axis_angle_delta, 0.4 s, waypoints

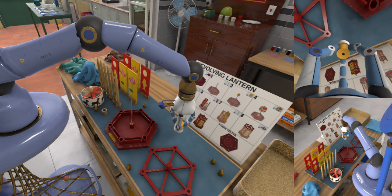R 588 -326 900, 0 -1 -100, 86 51 0, 28, tips 0 -21 146, 20 11 146, -19 11 146. Base. Camera 187 -594 1396, 49 61 -62, 80 -60 4

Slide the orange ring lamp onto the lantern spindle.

position: -4.9 5.8 6.6; rotation: 0.04 -0.02 -1.00 7.4; gripper: 1.3; thumb: 0.0 1.0 -0.4; index: -1.3 -0.8 -0.6; middle: 1.3 -0.7 -0.6
base: 0.0 0.0 0.0
